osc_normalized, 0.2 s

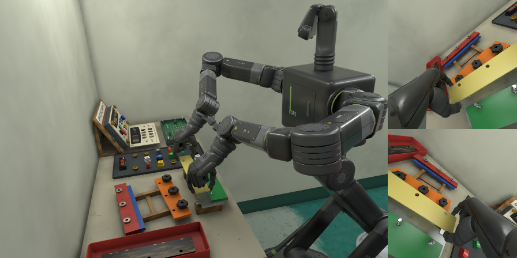R 486 -134 102, 2 0 -100, 100 4 2, 28, tips 15 17 124, 15 75 125, 6 45 63, -10 42 56, -22 42 51. L 479 96 101, 2 0 -100, -100 -3 -2, 28, tips 15 -18 124, 15 -76 125, 6 -45 63, -10 -43 56, -22 -42 50. Base. Camera 653 870 637, -19 -90 -38, -97 23 -7

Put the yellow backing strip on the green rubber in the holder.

[-0.222, -0.036, -0.010, 0.000, 0.007, -0.053, 0.74, 0.000, 0.000, 0.000, 0.000, 0.000, 0.000, 0.000, 0.000, 0.000, 0.000, 0.000, 0.000, 0.000, 0.000, 0.000, -0.180, -0.037, -0.012, 0.001, -0.003, -0.052, 0.74, 0.000, 0.000, 0.000, 0.000, 0.000, 0.000, 0.000, 0.000, 0.000, 0.000, 0.000, 0.000, 0.000, 0.000, 0.000, 0.000, 0.000, 0.000]
